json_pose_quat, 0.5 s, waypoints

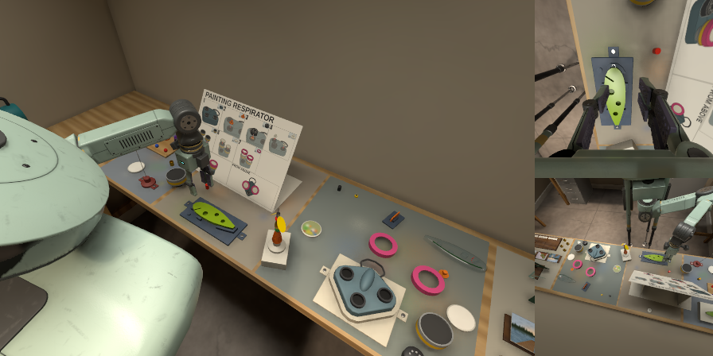R 592 120 947, 1 0 -100, 97 -23 1, 47. Base. Camera 77 -315 1568, 68 27 -68, 38 -93 1
{"arm": {"position": [0.592, 0.120, 0.947], "rotation": [0.001, 0.783, 0.622, 0.003], "gripper": 0.047}, "base": [0.000, 0.000, 0.000]}

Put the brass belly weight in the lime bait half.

{"arm": {"position": [0.691, 0.281, 0.959], "rotation": [-0.002, 0.791, 0.612, -0.002], "gripper": 0.030}}
